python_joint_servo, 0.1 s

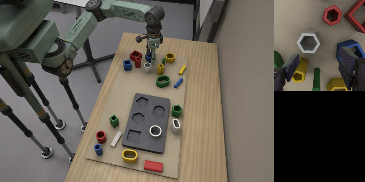R joints -76 106 74 101 71 101 135, 666 184 95, 1 0 -100, -28 96 0, 69. Torso joints 587. Base. Camera 724 -618 820, -10 61 -79, 98 17 0
arm.servo_j([-1.326, 1.858, 1.299, 1.759, 1.237, 1.768, 2.349])
arm.gripper.move(0.069)
torso.move(0.587)
base.move(0.000, 0.000, 0.000)

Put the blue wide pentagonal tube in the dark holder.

arm.servo_j([-1.398, 1.850, 1.314, 1.718, 1.253, 1.768, 2.474])
